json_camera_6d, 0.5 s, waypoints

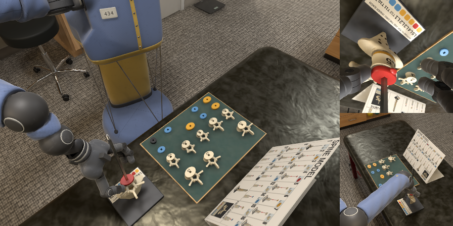R -148 195 753, 47 50 73, 11 -85 51, 70, tips 0 -48 172, 15 45 175, -15 45 175. Base. Camera 1551, -3 -61 -79
{"arm": {"position": [-0.148, 0.195, 0.753], "rotation": [-0.876, 0.160, 0.455, 0.109, -0.853, 0.510], "gripper": 0.070, "thumb": [0.000, -0.048, 0.172], "index": [0.015, 0.045, 0.175], "middle": [-0.015, 0.045, 0.175]}, "base": [0.000, 0.000, 0.000]}

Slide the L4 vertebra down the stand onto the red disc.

{"arm": {"position": [-0.133, 0.128, 0.801], "rotation": [-0.905, 0.022, 0.425, 0.212, -0.843, 0.494], "gripper": 0.069, "thumb": [0.000, -0.047, 0.174], "index": [0.015, 0.045, 0.175], "middle": [-0.015, 0.044, 0.174]}, "base": [0.000, 0.000, 0.001]}
